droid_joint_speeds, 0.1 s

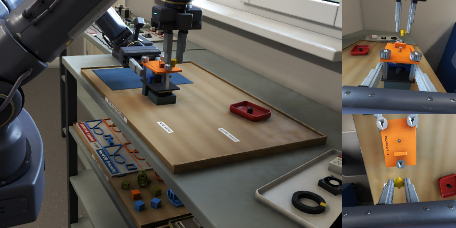R joints -10 47 34 74 -40 82 -40, 503 -3 147, 0 0 -100, 100 0 0, 21. L joints 21 51 3 86 56 80 41, 510 117 80, 0 -99 -13, -100 1 0, 65. Torso joints 409. Camera 37 -844 405, 45 80 -39, 88 -46 8

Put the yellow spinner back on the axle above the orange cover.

[-0.44, 0.44, 0.02, -0.63, -0.09, 0.25, 0.18, 1.00, 0.00, 0.00, 0.00, 0.00, 0.00, 0.00, 0.00, 0.50, 0.000]
